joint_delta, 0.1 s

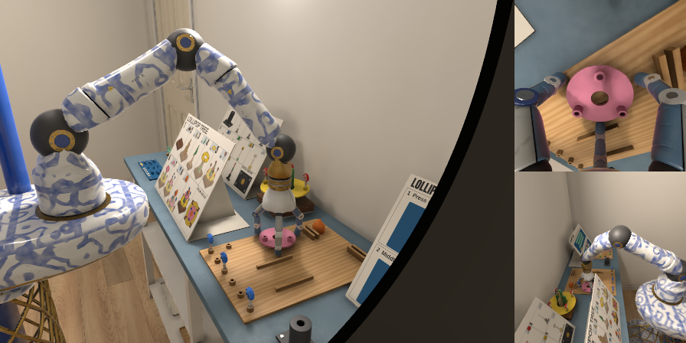R joints -3 55 -30 95 38 41 14, 529 -152 825, -1 0 -100, 50 -87 -1, 109, tips 0 -63 147, 54 31 147, -55 31 147. Torso joints 573. Base. Camera 90 -862 1345, 44 82 -37, 88 -47 0

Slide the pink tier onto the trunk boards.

R500500500500500500500489t500509500i494496500m506497500 B500500500
